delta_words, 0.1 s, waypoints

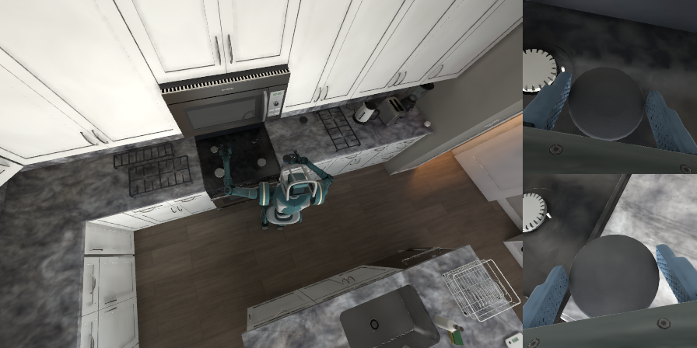R 352 1624 867, -57 67 47, 64 0 77, 89. L -259 1622 960, -17 61 78, 98 0 21, 75. Base. Camera 1722, 6 92 39, 100 -6 0

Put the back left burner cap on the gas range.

R up 1 tipaway 0 close 10 L right 0 tipaway 0 close 10 B482550543
